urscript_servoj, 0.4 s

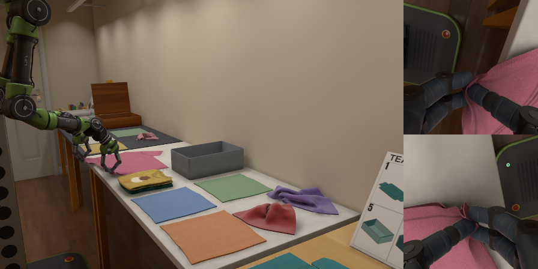R joints -21 -20 94 -31 -42 -131, 359 -156 31, 0 -1 -100, -98 19 0, 0, tips 0 -4 141, 12 6 144, -12 6 144. L joints -30 -30 100 -37 -42 -120, 285 156 30, 1 0 -100, 99 16 1, 0, tips 0 4 140, 12 -7 144, -12 -6 144. Torso joints 808. Base. Camera -57 -1751 538, 50 84 -21, 86 -51 -3
servoj([-0.3643, -0.3549, 1.6422, -0.5378, -0.7415, -2.2862]) # right
rq_move(255) # right
set_thumb([0.000, -0.004, 0.141]) # right
set_index([0.012, 0.006, 0.144]) # right
set_middle([-0.012, 0.006, 0.144]) # right
servoj([-0.5155, -0.5211, 1.7386, -0.6404, -0.7391, -2.0920]) # left
rq_move(255) # left
set_thumb([0.000, 0.004, 0.140]) # left
set_index([0.012, -0.007, 0.144]) # left
set_middle([-0.012, -0.006, 0.144]) # left
set_torso([0.808])
set_base([0.000, 0.000, 0.0000])

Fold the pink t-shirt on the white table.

servoj([-0.3835, -0.3808, 1.6603, -0.5512, -0.7457, -2.2589]) # right
set_thumb([0.000, 0.017, 0.127]) # right
set_index([0.012, -0.013, 0.134]) # right
set_middle([-0.012, -0.012, 0.134]) # right
servoj([-0.5531, -0.5444, 1.7508, -0.6630, -0.7523, -2.0422]) # left
set_thumb([0.000, -0.015, 0.128]) # left
set_index([0.012, 0.012, 0.135]) # left
set_middle([-0.012, 0.011, 0.134]) # left
set_base([0.000, 0.000, 0.0004])
